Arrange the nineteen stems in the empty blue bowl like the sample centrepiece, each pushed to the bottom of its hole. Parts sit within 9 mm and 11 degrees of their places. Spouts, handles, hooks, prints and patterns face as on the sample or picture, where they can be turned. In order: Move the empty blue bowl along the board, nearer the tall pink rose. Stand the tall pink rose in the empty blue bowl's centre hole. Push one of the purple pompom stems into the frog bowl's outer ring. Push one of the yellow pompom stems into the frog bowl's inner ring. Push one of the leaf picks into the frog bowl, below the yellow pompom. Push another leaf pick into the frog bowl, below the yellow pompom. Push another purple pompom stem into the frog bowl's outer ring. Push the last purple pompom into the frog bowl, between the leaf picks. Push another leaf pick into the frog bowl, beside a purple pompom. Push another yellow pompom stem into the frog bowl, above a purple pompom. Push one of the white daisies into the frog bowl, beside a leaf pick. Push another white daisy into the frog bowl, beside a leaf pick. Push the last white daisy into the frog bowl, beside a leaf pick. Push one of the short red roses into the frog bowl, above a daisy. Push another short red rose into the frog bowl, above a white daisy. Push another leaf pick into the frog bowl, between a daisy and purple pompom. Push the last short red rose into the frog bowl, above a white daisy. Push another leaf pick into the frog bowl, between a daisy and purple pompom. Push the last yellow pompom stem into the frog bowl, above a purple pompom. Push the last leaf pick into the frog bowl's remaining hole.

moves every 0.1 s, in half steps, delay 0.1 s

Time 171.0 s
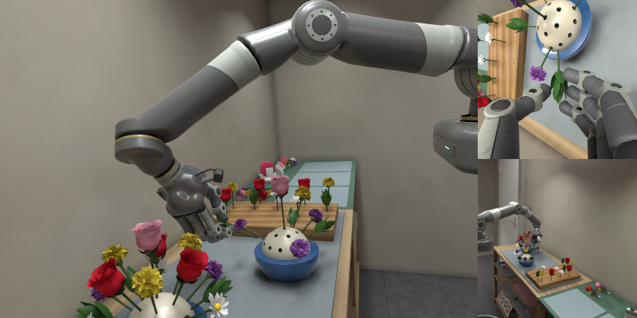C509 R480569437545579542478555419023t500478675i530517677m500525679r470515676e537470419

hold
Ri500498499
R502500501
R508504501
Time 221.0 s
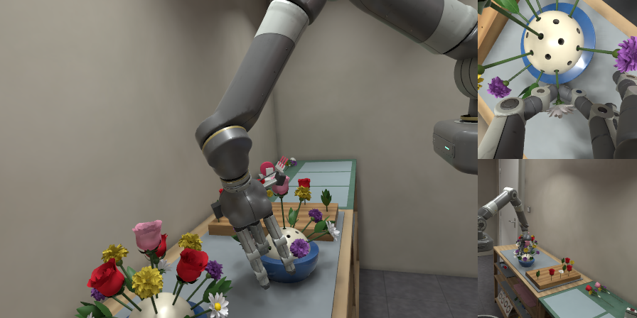C509 R501577428517590540534532412000t500490675i530594677m500510677r470595677e551439418

R505502504
hold
Rt500509496m500482492
R503502503t500503499m500494498
R502500501t500499500m500501500
Rt500498500m500502500
Rt500497500m500503500
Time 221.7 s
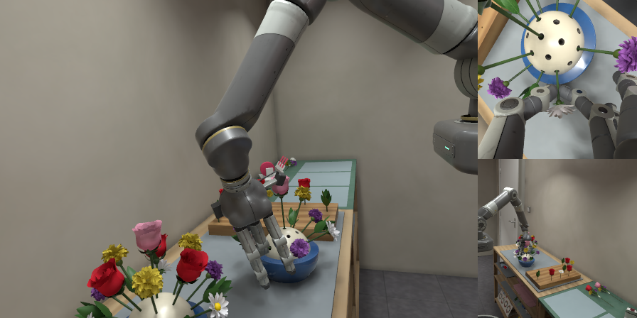C509 R501577428517590540534532412001t500488675i530594677m500512678r470595677e551439419

Rt500496500m500503500
Rt500488500i500515492m500510500r500515492
Ri500522487r500519489
Ri500523486r500519489
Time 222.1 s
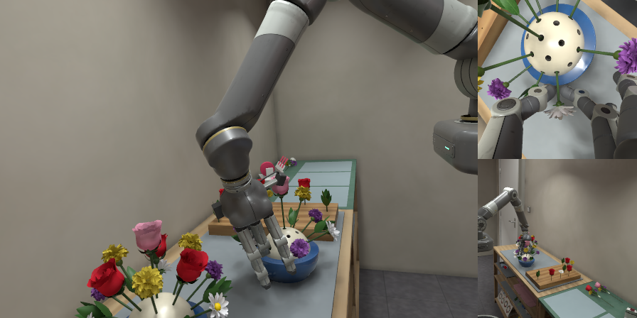C509 R502577428517590540534532412014t500481675i530602673m500518678r470602673e551439419

Rt500496501i500516489r500516489
R500496500i500510492r500511491
R502480496r500507494
R504460491i500503497r500505496
